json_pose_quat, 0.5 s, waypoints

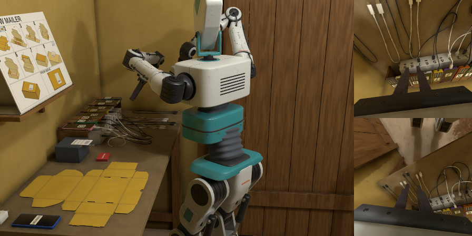R 376 -91 195, 39 0 -92, 0 100 -1, 27. L 599 9 157, 45 31 -83, -57 82 0, 25. Base. Camera -1045 1300 703, 68 -67 -31, -71 -71 -2
{"right": {"position": [0.376, -0.091, 0.195], "rotation": [0.197, -0.001, 0.980, -0.002], "gripper": 0.027}, "left": {"position": [0.599, 0.009, 0.157], "rotation": [0.275, -0.285, 0.914, 0.086], "gripper": 0.025}, "base": [0.000, 0.000, 0.000]}

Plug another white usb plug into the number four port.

{"right": {"position": [0.376, -0.092, 0.195], "rotation": [0.199, 0.002, 0.980, 0.000]}, "left": {"position": [0.598, 0.008, 0.157], "rotation": [0.276, -0.285, 0.914, 0.086]}, "base": [0.000, 0.000, -0.091]}
